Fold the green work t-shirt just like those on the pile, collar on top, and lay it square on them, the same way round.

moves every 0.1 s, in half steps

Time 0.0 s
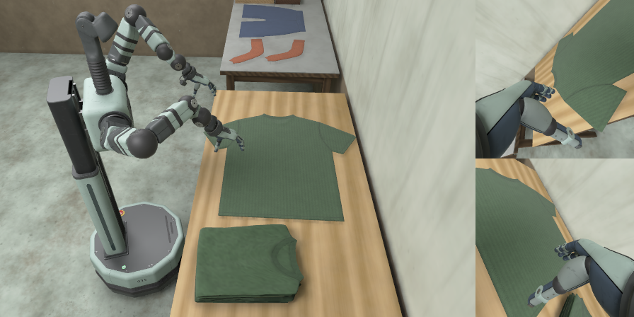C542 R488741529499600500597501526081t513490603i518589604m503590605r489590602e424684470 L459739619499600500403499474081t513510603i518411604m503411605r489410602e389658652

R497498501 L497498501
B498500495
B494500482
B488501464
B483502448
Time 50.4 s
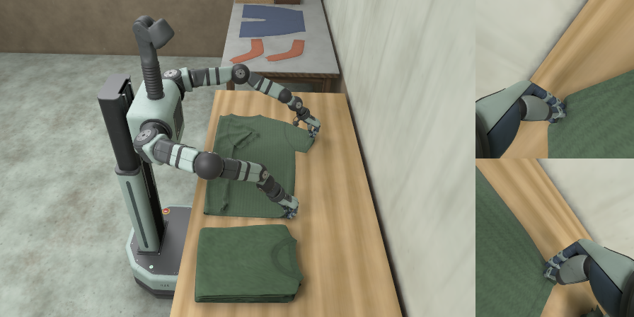C542 R546793490500600500600500493000t512532605i518543606m502540605r489538603e474702463 L588793610500600500400500507000t513466606i518455606m503461606r489462603e500715624

R496498499500500496500 L493494502499500497500
R496492500498500493500 L489480502498500493500
R493486502498500489500 L484466502498500489500
R490478503499500487500 L480456503499500485500t505460478
R487478501499500485500 L473454503498500482500
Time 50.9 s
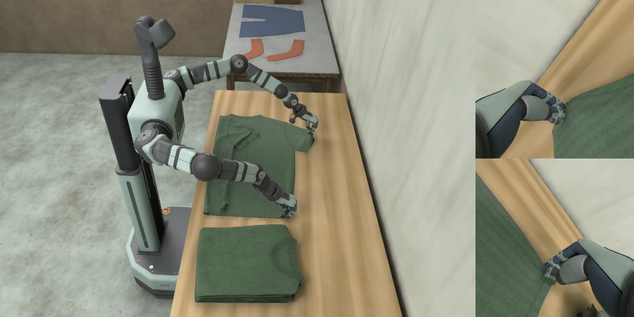C542 R545791490508600499599492493000t512532605i518543606m502541605r489538603e471701460 L585786610509600500401509507000t513466606i519455606m503461606r489462603e498706631

R485480501498500482500 L471454502498500482500
R485484501498500482500 L471458504498500484500
R485488501498500484500 L471462502499500487500
R487490501499500487500 L473470503499500487500
R487492501500500489500 L478476502500500489500
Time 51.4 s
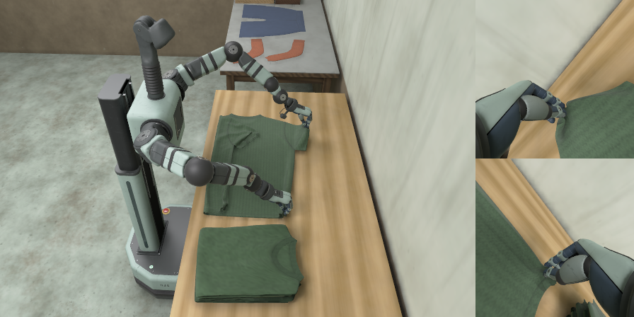C542 R542787490521598498597479493000t512532605i518543606m502541605r489538603e466700455 L579777610522598499403522507000t513465606i519455606m503461606r489462603e492695640

R491494501500500494500 L486486503
hold
hold
hold
hold
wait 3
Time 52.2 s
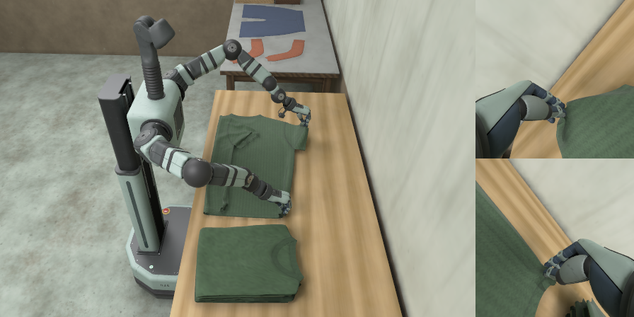C542 R542787490524597498597476493000t512532605i518543606m502541605r489538603e465701454 L578776611524597499403524507000t513465606i519455606m503461606r489462603e491694641

hold
hold
R496498500500500496500 L491488501499500497500
R494496500498500493500 L482476502498500493500
R491496501499500491500 L473466504499500491500
R491492501500500489500 L466464504499500491500e478480528
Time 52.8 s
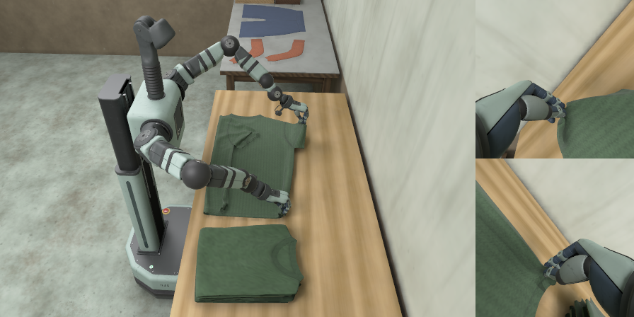C542 R541786490528596498596472493000t512532605i518543606m502541605r489538603e464701453 L575772611527596498404528507000t513465606i519455606m503461606r489462603e488691644

R489494500499500487500e490516488 L462462505499500491500
R489494502499500487500e488516487 L458462503499500491500
R487496501499500487500 L453464505500500489500
R487494501499500487500 L450466507500500489500
R487494501499500487500 L448470508500500489500
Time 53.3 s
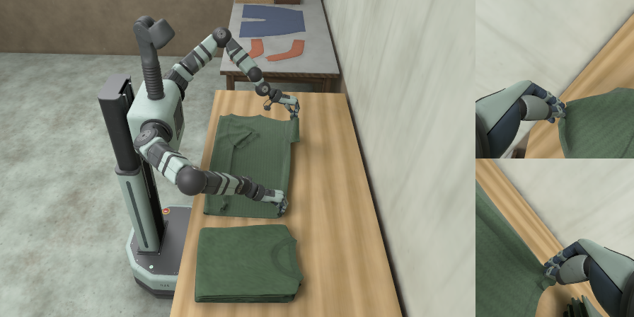C542 R539785491540592497591460493000t512532605i518543606m502541605r489538603e461705450 L563762612537593498407537506000t513465606i519454606m503461606r489462603e480684653

R485494501499500487500 L446474507499500491500
R485494501499500487500 L444478506499500491500
R485496501499500487500 L442480506499500491500
R487496499500500489500 L444484506498500493500
R487496499499500491500 L448486506498500493500
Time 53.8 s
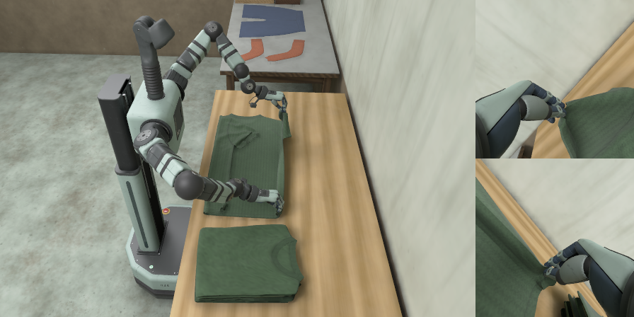C542 R536783490549587496587451493000t512532605i518543606m502541605r489538603e459708448 L549756614544590497411544506000t513465606i519454606m503461606r489462603e470681661

R489496502499498491500 L455490506500500494500
R489498500498498493500 L462494505500500496500
R494498500500500496500 L478498502
hold
hold
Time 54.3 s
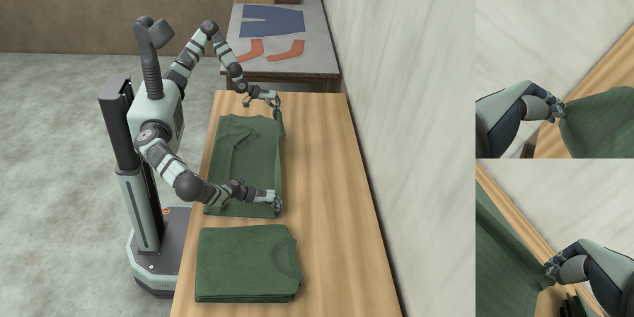C542 R534783490553585496585447494000t512532605i518543606m502541605r489538603e459710448 L543755614547588497412547506000t513465606i519454607m503461606r489462603e466681665

hold
hold
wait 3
R500500500
R503500499 L502498501 B498500500
R506498500 L508498501 B495500500
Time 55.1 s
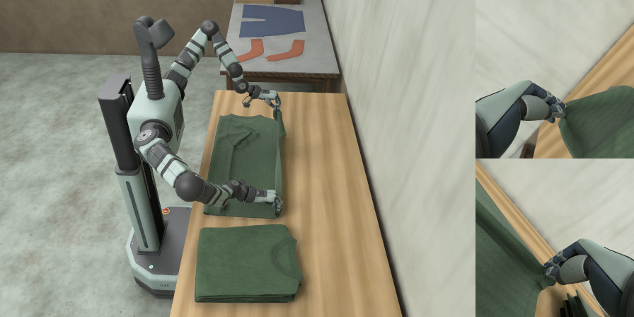C542 R535783490553585496585447494000t512532605i518543606m502541605r489538603e459710448 L543756614546589497412547506000t513465606i519454607m503461606r489462603e466681665

R511498500 L511498500 B493500500
R513496499 L513498499 B491500500
R518498498 L518498498 B490500500
R522498498 L522498500e515508495 B488500500
R524500499e510504506 L524498499 B487500500
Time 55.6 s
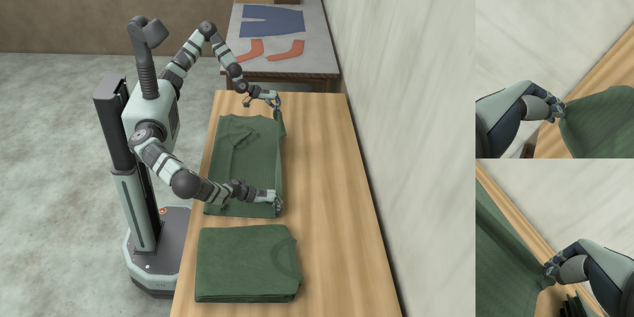C542 R535783490553585496585447494000t512532605i518543606m502541605r489538603e456709450 L543755614546589497412546506000t513465606i519454607m503461606r489462603e463682663

R526500499 L526498499 B486500499
R527498497 L527498497 B485500499
R530498499 L529498496 B484500500
R531498497 L531498497 B483500500
R530496499 L530498499 B483500500
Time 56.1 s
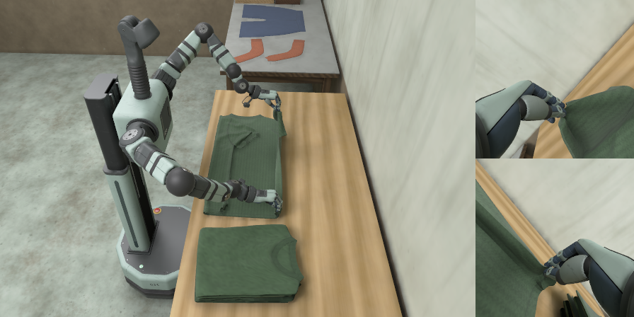C542 R535783490553585496585447494000t512532605i518543606m502541605r489538603e451709453 L543755614546588497412547506000t513465606i519454607m503461606r489462603e459682661

R531496497 L530498499 B484500500
R530498499 L528498500 B485500500
R529500498 L529498498 B485500499
R527500497 L527498497 B486500499
R522496498 L522498498 B487500500
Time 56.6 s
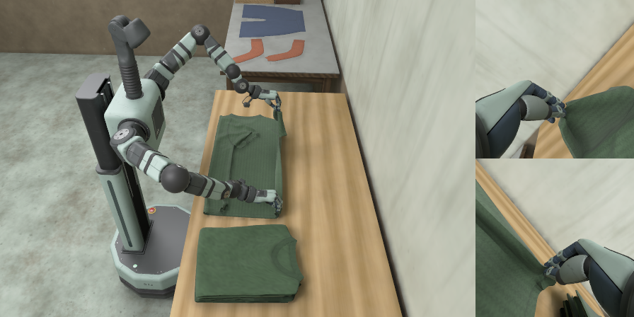C542 R535783490553585496585447494000t512532605i518543606m502541605r489538603e447709457 L543755614546588496412547506000t513465606i519454607m503461606r489462603e456683657

R520498499 L520498499 B488500500
R517498500 L517500500 B490500500
R513498499 L513498501 B492501500
R510498497 L509498499 B494500500
R506500500 L506498500 B496500500
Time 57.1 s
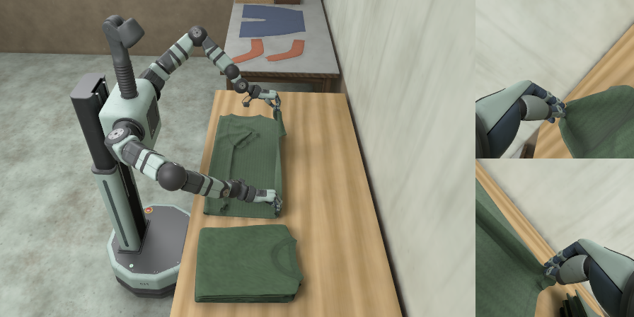C542 R534783490553585496585447494000t512532605i518543606m502541605r489538603e444710459 L543755614547588496412547506000t513465606i519454607m503461606r489462603e453684656

hold
hold
hold
hold
hold
hold
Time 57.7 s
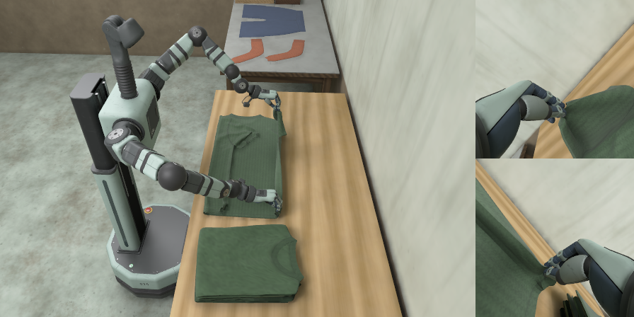C542 R535783491553585496585447494000t512532605i518543606m502541605r489538603e444710460 L543755614547588497412547506000t513465606i519454607m503461606r489462603e452684655

hold
hold
R496498500 L487502501
R491498501499500497500 L473504503499500497500
R489498500500500496500 L463504503500500496500
R487498499500500494500 L456506502500500496500
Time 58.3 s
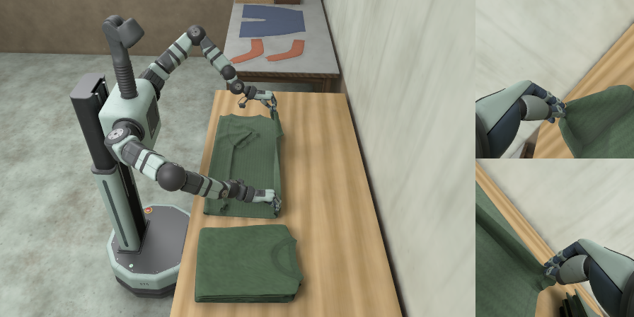C542 R533783491555584496584445494000t512532605i518543606m502541605r489538603e444710459 L538756615548588496413548506000t513465606i519454607m503461606r489462603e451684658

R487500501500500494500 L453512505500500496500
R485500501500500494500 L451518505500500496500
R485500501500500494500 L449522504500500496500
R485500501498500493500 L447524505500500496500
R484500502498498493500 L447526505500500496500
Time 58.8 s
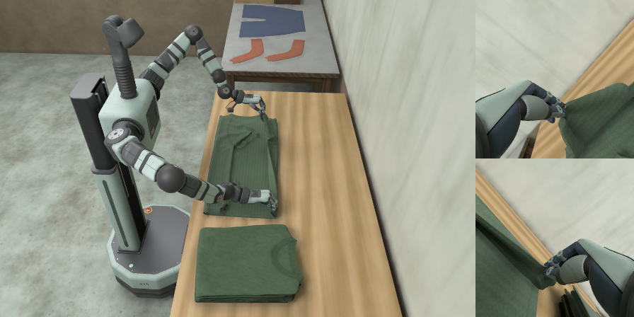C542 R530783491559580496580441494000t512532605i518543606m502541605r489538603e443711458 L525762616552586496415552506000t513465606i519454607m503461606r489462603e447686664

R482500502 L449530504500500496500
R483500500500500496500 L451536505e498532521
R485502501500500496500 L452538503e504536519
R484506502500500496500 L454542502e511540511
R484508502500500496500 L459544501e521544502
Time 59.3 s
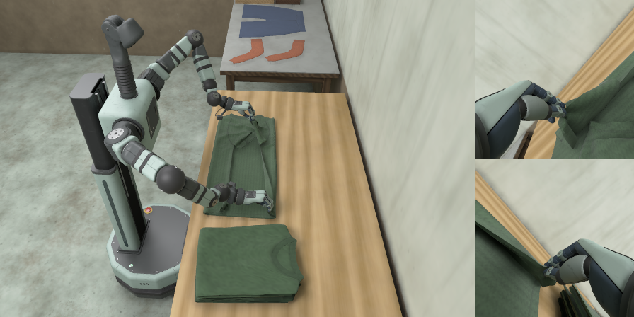C542 R526784491562578496578438495000t512533605i518543606m502541605r489538603e443712458 L512772616553585496415553506000t513465606i519454607m503461606r489462603e447694669

R485510501500500496500 L465544502e527548497
R487506501 L469540503e529554492
R489506502501500498500 L473536503e529552492
R490506503501500498500 L478528502e523548492
L487516501e513530494
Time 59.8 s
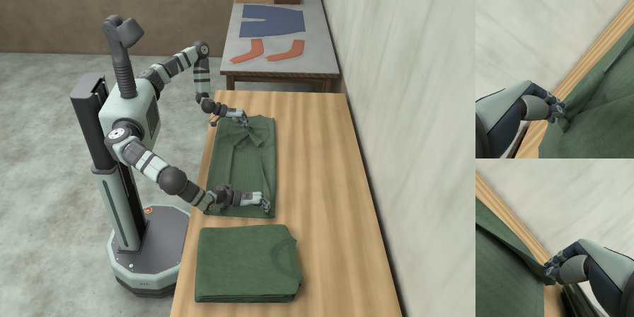C542 R524786491564577496577436495000t512533605i518543606m502541605r489538603e444714459 L506782617553585496415553506000t513465606i519454607m503461606r489462603e453707667

L494504500e505512498
hold
hold
hold
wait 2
R494500500 L491502501
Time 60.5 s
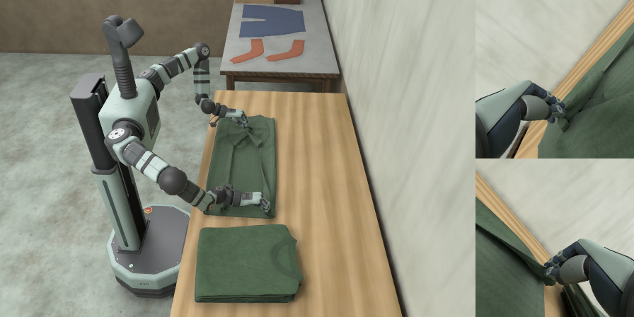C542 R524786491564577496577436495000t512533605i518543606m502541605r489538603e444714459 L506782617553585496416553506000t513465606i519454607m503461606r489462603e453709667

R487500499 L487506501
R483502500 L482510502
R483502500 L480510503e497534507
R482504502 L478510502e492538516
R482504502 L479510505502500501500e486534514
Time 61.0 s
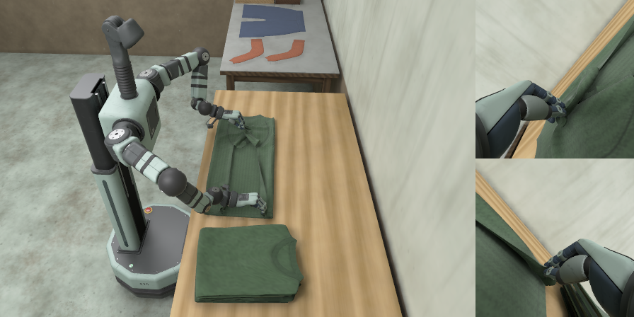C542 R520787492564577496577436495000t512533605i518543606m502541605r489538603e444715459 L501784617553585496415553506000t513465606i519454607m503461606r489462603e453716669

R485502501 L481508504e489528511
R487500499 L484506502e491524507
Le496516505
R496500500
L498498499
hold
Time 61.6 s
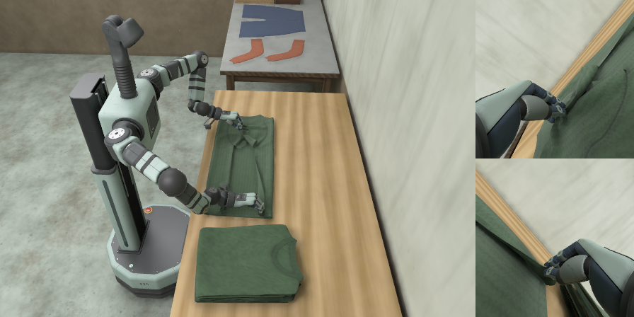C542 R518788491564577496577436494000t512533605i518543606m502541605r489538603e444716459 L499786618553585496415553506000t513465606i519454607m503461606r489462603e450721671

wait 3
R496498500 L496498499
hold
hold
L496500499
hold
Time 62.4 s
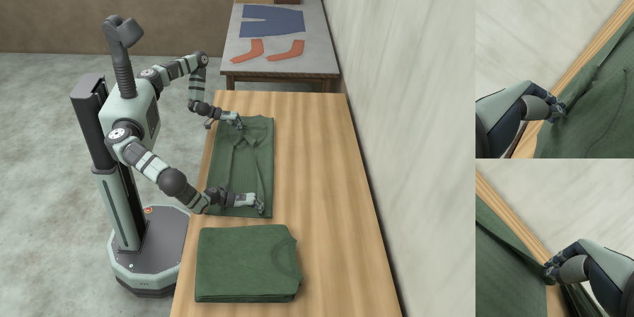C542 R518788492564577496577436495000t512533605i518543606m502541605r489538603e444716459 L499786618553585496415553506000t513465606i519454607m503461606r489462603e451721671

hold
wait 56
L493498502499500502500
L489498502500500506500e488484515
L486500503501500509500e482478519
L483500504502500511500
